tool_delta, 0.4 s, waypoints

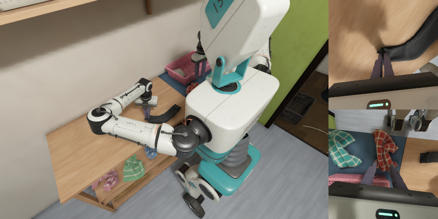R 187 622 840, 0 100 0, -83 0 -56, 45. L -176 732 598, -13 99 1, 99 13 -8, 6. Base. Camera 773, -7 75 66, 100 9 0

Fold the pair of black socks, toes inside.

R500500500 L504518477520497492494 B500500500
